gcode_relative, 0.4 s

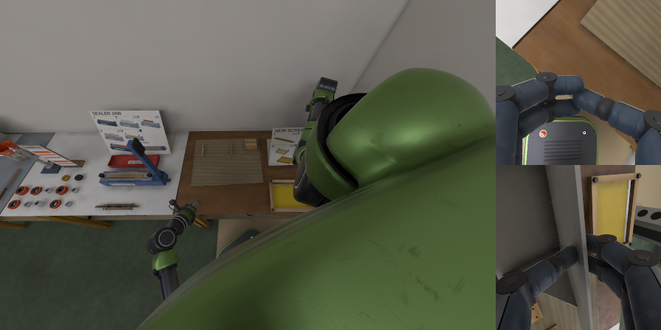R 355 -680 1077, -40 28 -87, -71 51 49, 0, tips 0 -7 144, 12 7 146, -12 7 147. L 402 64 1021, 56 -14 -82, -4 -99 14, 0, tips 0 4 130, 12 -4 131, -12 -4 131. Base. Head -37 62. Camera 84 -42 1794, 37 -28 -88, -60 -80 0

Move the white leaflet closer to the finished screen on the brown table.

T1 G91 G1 X-30.9 Y22.7 Z6.8
T2 G91 G1 X0.0 Y0.0 Z0.0 A0.0 B0.0 C0.0 S0.2
